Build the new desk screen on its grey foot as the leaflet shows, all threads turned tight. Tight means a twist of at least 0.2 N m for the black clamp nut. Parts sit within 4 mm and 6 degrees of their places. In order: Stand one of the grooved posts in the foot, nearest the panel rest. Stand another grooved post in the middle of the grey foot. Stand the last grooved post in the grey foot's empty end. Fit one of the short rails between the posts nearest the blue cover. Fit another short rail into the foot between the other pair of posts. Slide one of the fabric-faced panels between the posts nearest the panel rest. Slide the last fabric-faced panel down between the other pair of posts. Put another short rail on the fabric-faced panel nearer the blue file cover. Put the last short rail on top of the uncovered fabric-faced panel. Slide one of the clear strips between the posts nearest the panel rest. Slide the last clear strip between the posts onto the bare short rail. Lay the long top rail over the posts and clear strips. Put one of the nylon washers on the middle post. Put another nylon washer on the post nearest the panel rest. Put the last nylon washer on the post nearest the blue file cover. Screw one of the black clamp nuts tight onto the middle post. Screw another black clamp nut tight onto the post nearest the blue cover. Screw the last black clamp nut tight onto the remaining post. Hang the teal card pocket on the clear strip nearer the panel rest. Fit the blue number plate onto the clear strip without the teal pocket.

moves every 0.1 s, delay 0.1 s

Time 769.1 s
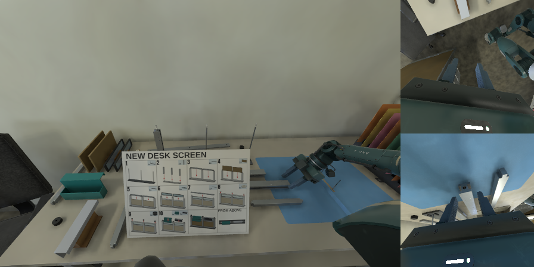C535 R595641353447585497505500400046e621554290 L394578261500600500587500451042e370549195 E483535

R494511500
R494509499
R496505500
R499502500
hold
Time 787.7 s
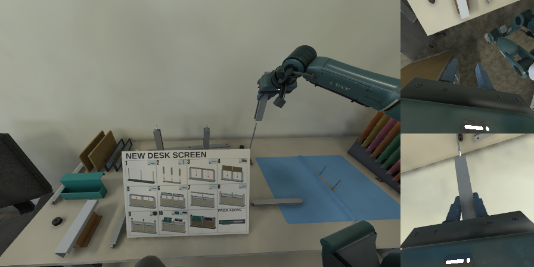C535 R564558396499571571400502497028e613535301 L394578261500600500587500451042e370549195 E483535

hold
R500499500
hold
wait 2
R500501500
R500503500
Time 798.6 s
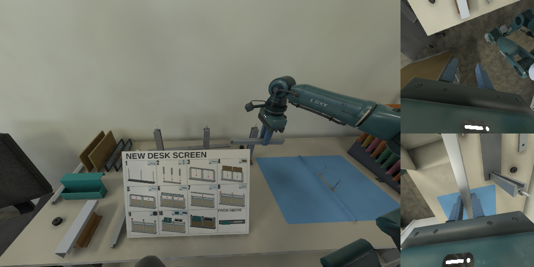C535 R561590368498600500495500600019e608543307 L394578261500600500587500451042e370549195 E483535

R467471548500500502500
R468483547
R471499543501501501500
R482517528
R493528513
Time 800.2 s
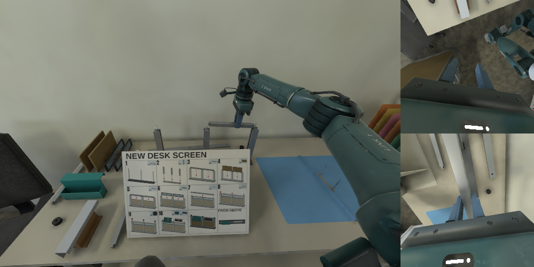C535 R542592394495600500495500600019e577543326 L394578261500600500587500451042e370549195 E483535

R500505500
R501505500
R502504500
R503504500
R502504500501500499500
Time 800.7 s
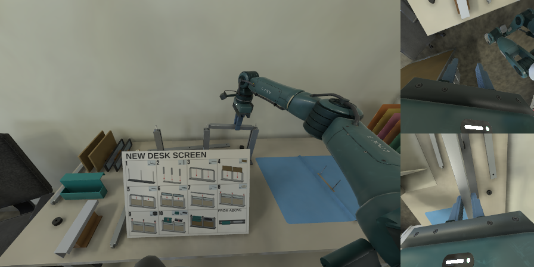C535 R542594394494600500495500600019e577544325 L394578261500600500587500451042e370549195 E483535

R501505500501500498500
R501505500500500497500
R501504500
hold
hold
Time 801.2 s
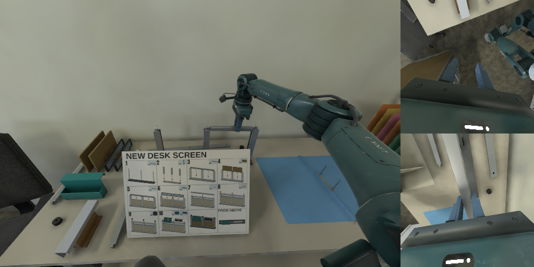C535 R543596394498600501494499600019e577545326 L394578261500600500587500451042e370549195 E483535

hold
R500507500500500498500
R499515500500500496500
R499525500
R499531500
R500536500
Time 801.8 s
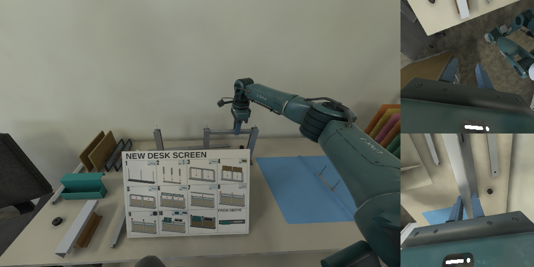C535 R542602394501600501494500600019e575547326 L394578261500600500587500451042e370549195 E483535

R500539500
R500540500
R500540500
R500540500
R500539500
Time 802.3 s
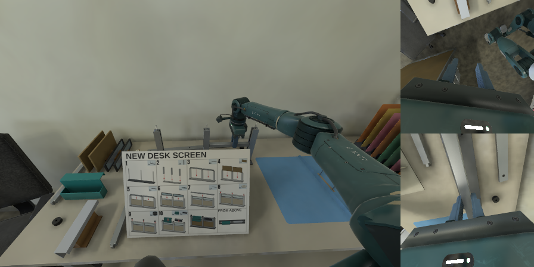C535 R542622394501600500494500600019e573556326 L394578261500600500587500451042e370549195 E483535

R500537500
R500533501
R500525500
R500517500
R500510501
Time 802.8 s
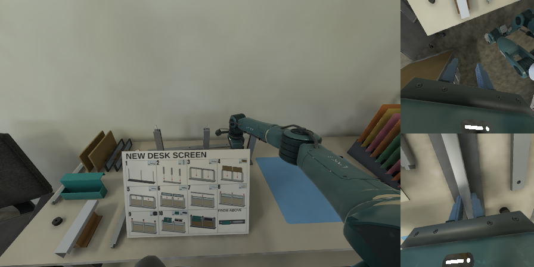C535 R542640394501600500494500600019e566565325 L394578261500600500587500451042e370549195 E483535

R499508500
hold
R500501500
hold
hold
hold
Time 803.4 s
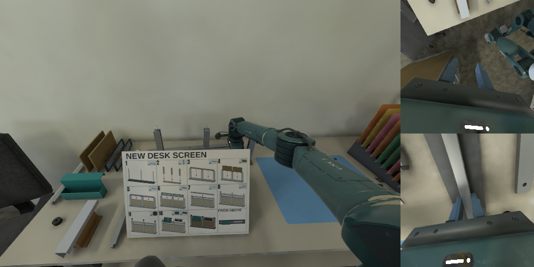C535 R542644394501600500494500600019e563567325 L394578261500600500587500451042e370549195 E483535

hold
R500500500500500500515
hold
hold
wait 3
R500492500 L500500500500496500500
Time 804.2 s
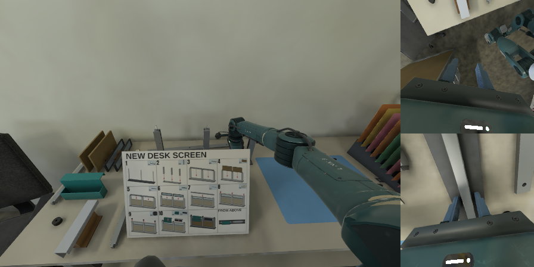C535 R542644394501600500494500600034e563567325 L394578261500600500587500451042e370549195 E483535

R500482500 L500500500500491500500
R501472499500501500500 L500500500500485500500
R502468497500503500500 L500500500500480500500
R503463493500507500500 L500500500500475500500
R505459487500512500500 L500499500501472500500
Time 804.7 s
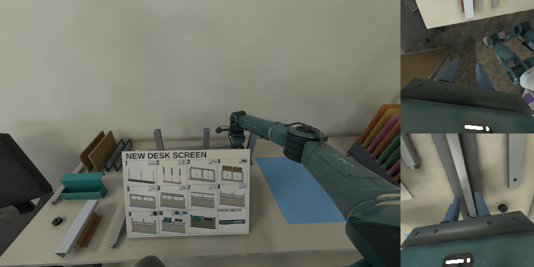C535 R542634394501600501496499600034e570562325 L394578261500600500595500470042e370549195 E483535

R507452480500518500500 L500499500501470500500
R508446476500522500500 L500500500500471500500
R509443474499524500500 L500500500500473500500
R509443474499525501500 L500500500500477500500
R509443474499525501500 L500500500500484500500
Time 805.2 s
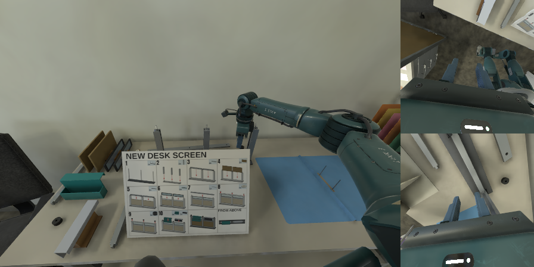C535 R546608384501600502528498596034e588550321 L394578261500600500598500520042e370548195 E483535

R509442473499526500500 L500500500500489500500
R509444473499526500500e518479488
R510446471499528500500e518478486
R512450468499531500500e518482485 L500500500500500500500
R512458466499533500500
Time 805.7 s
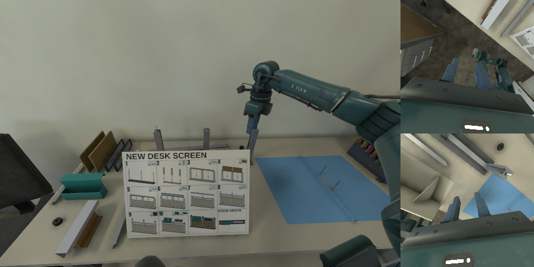C535 R551579370501600502569498573034e600540313 L394578261500600500593500537042e370548194 E483535

R512467465499534500500
R513476464499534500500
R513484465499534500500
R513491465499535500500
R512498465499535500500
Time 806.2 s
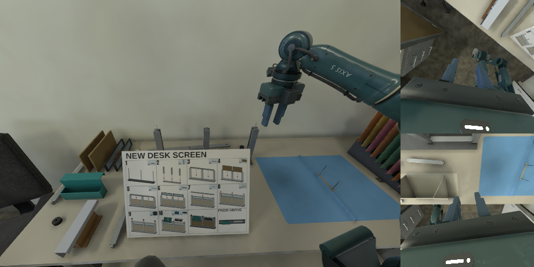C535 R558563352501600502598498521034e610536304 L394578261500600500593500537042e370548195 E483535

R512503465499534500500
R512509465499534500500
R513513465499534500500
R512518464499535500500
R512521465500534500500
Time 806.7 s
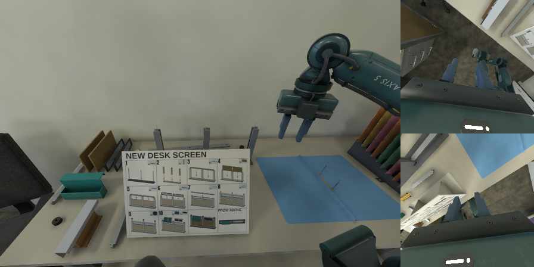C535 R565566332501600501589499455034e622540288 L394578261500600500593500537042e370548195 E483535

R511522468500531500500
R510521472500527500500
R507517479499520500500
R505511487499513500500
R502506494500507500500
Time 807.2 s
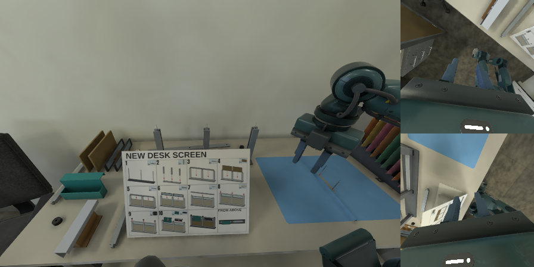C535 R570576319501600501561500421034e628543275 L394578261500600500593500537042e370548195 E483535

hold
hold
hold
B500501499
B500505496
B500510492
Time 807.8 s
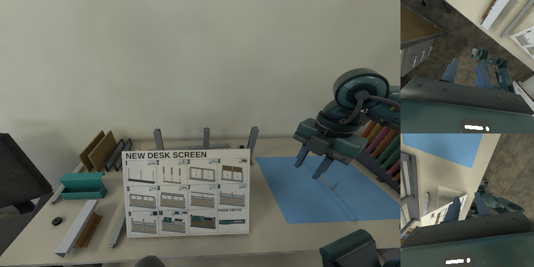C535 R571577317501600501556500417034e628543272 L394578261500600500593500537042e370548194 E483535

B501515487
B502520483
R500500500 B503524479
B503529476
B503532473
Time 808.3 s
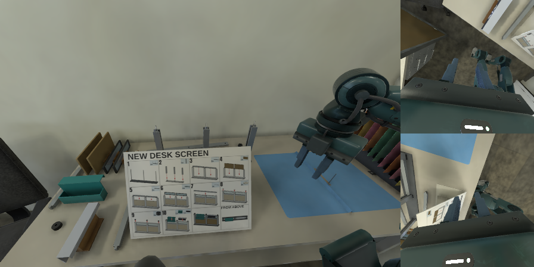C535 R571577317501600501556500417034e627543271 L394577261499600500593500537042e368548195 E483535

B503534471
B504536469
L500500500 B504538468
B504539467
B504538467
